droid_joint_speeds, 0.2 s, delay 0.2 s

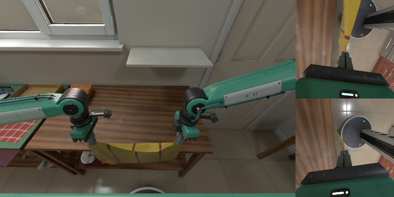R joints 113 40 -122 135 -77 61 166, 355 -132 207, -18 10 -98, -97 -16 17, 2. L joints 82 61 -89 137 94 -91 -14, 352 234 205, -18 -1 -98, -98 1 18, 2. Torso joints 647. Base. Head 0 45. Camera 136 1 681, 71 0 -71, 0 -100 0

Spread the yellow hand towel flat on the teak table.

[-0.20, 0.29, -0.06, -0.07, -0.01, -0.28, -0.34, 1.00, -0.10, -0.01, -0.06, -0.08, -0.14, 0.07, -0.07, 1.00, 0.002, 0.000, 0.000, 0.00, 0.00, 0.00]
